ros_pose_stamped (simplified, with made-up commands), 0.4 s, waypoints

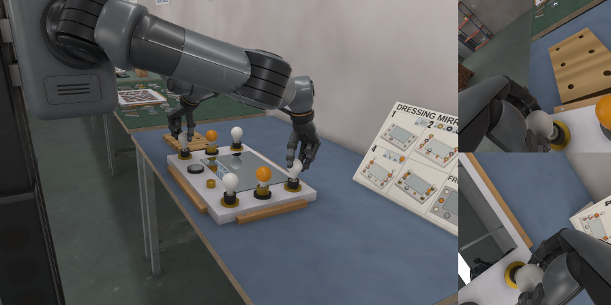R 611 -113 107, -37 -20 -91, 87 25 -41, 36, tips 16 16 124, 26 70 125, 6 67 124, -14 42 56. L 393 256 112, 2 -3 -100, 39 -92 4, 36, tips 17 -19 124, 26 -73 125, 6 -71 124, -14 -43 56. Base. Camera 19 -869 507, 41 84 -36, 90 -44 1
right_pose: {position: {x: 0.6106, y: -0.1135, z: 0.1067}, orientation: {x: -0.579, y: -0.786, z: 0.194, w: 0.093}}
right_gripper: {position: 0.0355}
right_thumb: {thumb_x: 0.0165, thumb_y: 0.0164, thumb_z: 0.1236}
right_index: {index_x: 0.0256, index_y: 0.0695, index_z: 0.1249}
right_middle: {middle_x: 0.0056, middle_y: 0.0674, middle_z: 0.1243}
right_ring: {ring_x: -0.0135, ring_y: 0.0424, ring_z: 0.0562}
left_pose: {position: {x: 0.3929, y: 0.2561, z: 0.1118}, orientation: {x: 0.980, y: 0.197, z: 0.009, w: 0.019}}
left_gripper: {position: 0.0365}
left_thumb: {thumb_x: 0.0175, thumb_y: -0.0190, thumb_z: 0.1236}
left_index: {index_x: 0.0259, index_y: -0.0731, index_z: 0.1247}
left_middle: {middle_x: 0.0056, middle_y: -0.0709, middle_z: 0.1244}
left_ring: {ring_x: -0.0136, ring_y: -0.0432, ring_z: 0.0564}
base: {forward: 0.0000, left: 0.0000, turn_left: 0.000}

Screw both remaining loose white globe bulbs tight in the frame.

right_pose: {position: {x: 0.6094, y: -0.1161, z: 0.1064}, orientation: {x: -0.863, y: -0.459, z: 0.134, w: 0.164}}
right_gripper: {position: 0.0210}
right_thumb: {thumb_x: 0.0180, thumb_y: 0.0372, thumb_z: 0.1202}
right_index: {index_x: 0.0247, index_y: 0.0591, index_z: 0.1225}
right_middle: {middle_x: 0.0056, middle_y: 0.0595, middle_z: 0.1214}
right_ring: {ring_x: -0.0133, ring_y: 0.0421, ring_z: 0.0569}
left_pose: {position: {x: 0.3934, y: 0.2557, z: 0.1117}, orientation: {x: 0.980, y: 0.199, z: 0.009, w: 0.021}}
left_gripper: {position: 0.0216}
left_thumb: {thumb_x: 0.0193, thumb_y: -0.0390, thumb_z: 0.1195}
left_index: {index_x: 0.0249, index_y: -0.0629, index_z: 0.1226}
left_middle: {middle_x: 0.0056, middle_y: -0.0622, middle_z: 0.1216}
left_ring: {ring_x: -0.0135, ring_y: -0.0433, ring_z: 0.0564}
base: {forward: -0.0001, left: 0.0000, turn_left: -0.001}
